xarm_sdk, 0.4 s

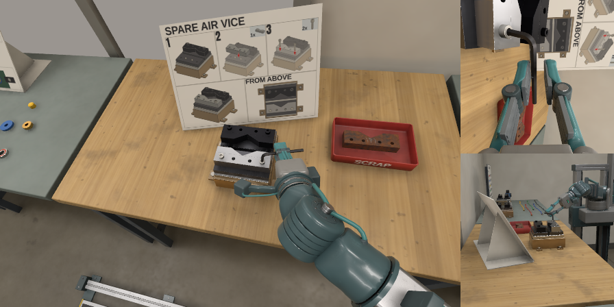R 632 -484 145, 27 -82 -50, 14 -47 87, 15. Base. Camera 610 -182 638, 23 -48 -84, -96 -24 -12
arm.set_servo_cartesian([632.0, -483.8, 145.2, 119.7, -0.7, 17.9])
arm.set_gripper_position(133)
base.move(0.0, 0.0, 0.0)

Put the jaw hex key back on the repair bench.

arm.set_servo_cartesian([632.4, -483.2, 145.1, 119.7, -0.7, 18.4])
arm.set_gripper_position(6)
base.move(-0.1, 0.1, 0.0)
